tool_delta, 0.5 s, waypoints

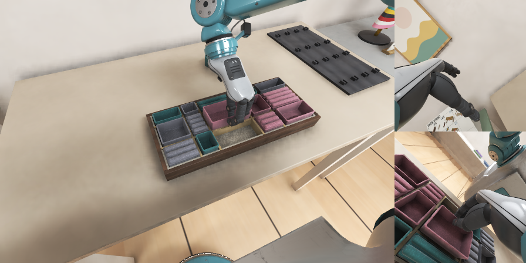R 85 328 284, 0 100 -6, 39 -5 -92, 0, tips 16 41 124, 21 53 125, 5 53 125. L -403 17 120, -21 82 53, 30 57 -76, 96, tips 15 12 123, 21 -106 124, 4 -106 125. Base. Head -22 54. Camera 393, 0 81 59, 100 0 0

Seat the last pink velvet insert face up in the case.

R501499514500500500501t502518493i499488495m499493496 L500500500499500499500t500500500 B500500500
